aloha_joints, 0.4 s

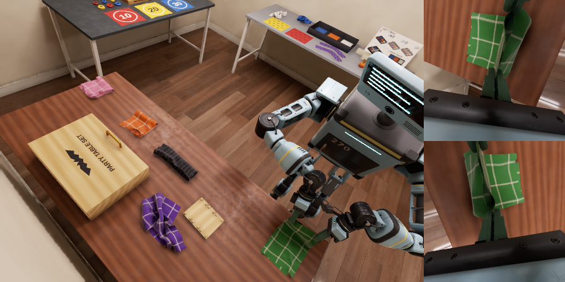R joints 105 26 -86 103 57 -74 -14, 560 -37 113, 43 20 -88, 90 0 44, 2. L joints 90 29 -66 106 50 -84 -25, 561 78 116, 43 -21 -88, -90 0 -44, 2. Torso joints 404. Base. Camera 1168 -207 1005, -57 -30 -76, -64 75 19
[1.562, 0.513, -1.147, 1.856, 0.879, -1.467, -0.438, 0.02, 1.833, 0.451, -1.495, 1.794, 0.991, -1.295, -0.238, 0.02, 0.404, 0.000, 0.000, 0.000]

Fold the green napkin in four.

[1.551, 0.522, -1.150, 1.907, 0.869, -1.486, -0.405, 0.00, 1.826, 0.470, -1.497, 1.851, 0.976, -1.313, -0.204, 0.00, 0.404, 0.011, 0.002, 0.000]
